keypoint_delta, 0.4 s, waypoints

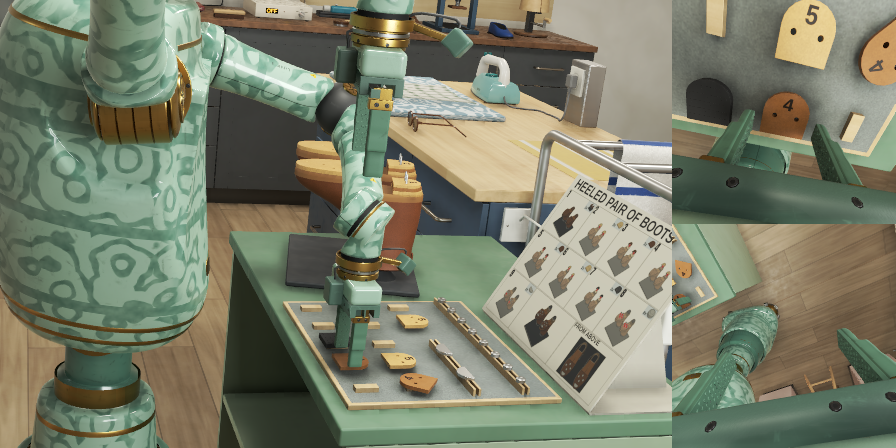R 63 270 1214, 0 100 0, 8 0 -100, 110. L 87 661 1587, -1 100 0, 27 1 -96, 63. Base. Camera 702, 3 28 96, 99 -10 0

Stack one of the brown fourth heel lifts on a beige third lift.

R500500500 L500510501500500499500501499 B500500500
